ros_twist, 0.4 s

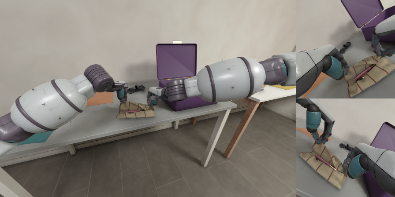R 817 -198 871, 34 12 -93, 94 3 35, 0, tips 22 56 150, 30 68 153, 7 66 152. L 864 -39 900, 21 -13 -97, -92 32 -24, 0, tips 20 -53 151, 29 -69 154, 6 -65 152. Base. Head -16 28. Camera 279 -25 1212, 85 -24 -47, -28 -96 0

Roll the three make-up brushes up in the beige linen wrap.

right_twist: {linear: {x: 0.000, y: 0.000, z: 0.000}, angular: {x: 0.00, y: 0.00, z: 0.00}}
right_gripper: {position: 0.000}
right_thumb: {thumb_x: 0.000, thumb_y: 0.000, thumb_z: 0.000}
right_index: {index_x: 0.000, index_y: 0.000, index_z: 0.000}
right_middle: {middle_x: 0.000, middle_y: 0.000, middle_z: 0.000}
left_twist: {linear: {x: -0.061, y: 0.018, z: -0.005}, angular: {x: -0.08, y: -0.13, z: 0.16}}
left_gripper: {position: 0.000}
left_thumb: {thumb_x: 0.000, thumb_y: 0.000, thumb_z: 0.000}
left_index: {index_x: 0.000, index_y: 0.000, index_z: 0.000}
left_middle: {middle_x: 0.000, middle_y: 0.000, middle_z: 0.000}
cmd_vel: {linear: {x: 0.000, y: 0.000}, angular: {z: 0.000}}
head: {pan: 0.00, tilt: 0.00}
